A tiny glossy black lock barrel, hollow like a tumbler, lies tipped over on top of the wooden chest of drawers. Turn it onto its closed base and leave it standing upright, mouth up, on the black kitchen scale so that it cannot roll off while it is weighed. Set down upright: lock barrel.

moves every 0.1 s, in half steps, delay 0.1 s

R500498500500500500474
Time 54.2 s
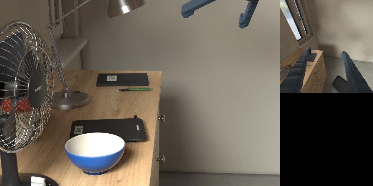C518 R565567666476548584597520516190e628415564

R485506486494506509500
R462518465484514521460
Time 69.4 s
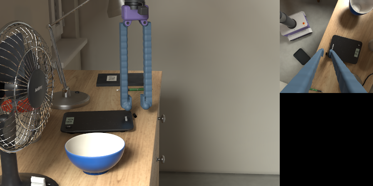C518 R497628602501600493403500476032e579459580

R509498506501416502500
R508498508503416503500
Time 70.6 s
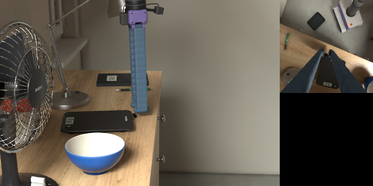C518 R499631606503600501522500402028e578459578

R501496502500500500500
hold
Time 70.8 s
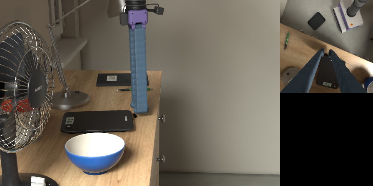C518 R499630607503600501522500402028e578459578

hold
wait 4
R500504500
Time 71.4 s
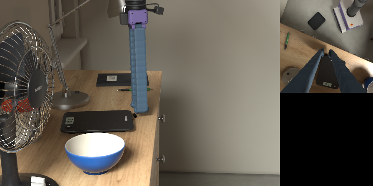C518 R499630607503600501522500402028e578459578

R500512500
R500518500
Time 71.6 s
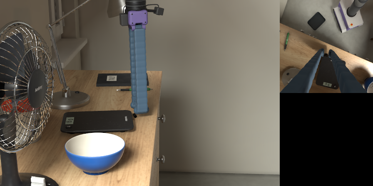C518 R499632607504600501522500402028e577460579

R502516501
R502514501
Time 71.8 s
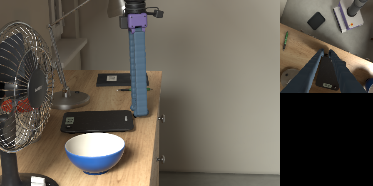C518 R499634607504600501522500402028e577461579

R500512500
R500508500
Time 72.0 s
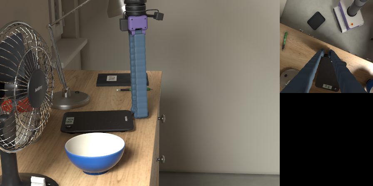C518 R499636607504600501522500402028e576462579

hold
hold
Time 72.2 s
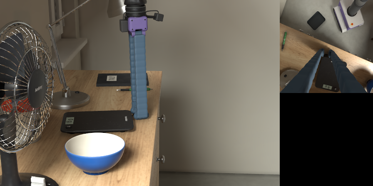C518 R499636607503600501522500402028e576462579

R500502500500500500494
hold
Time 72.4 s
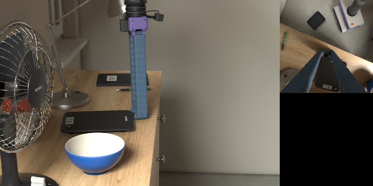C518 R499636606503600500522500402024e576462579

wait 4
R502500501500500500497
hold
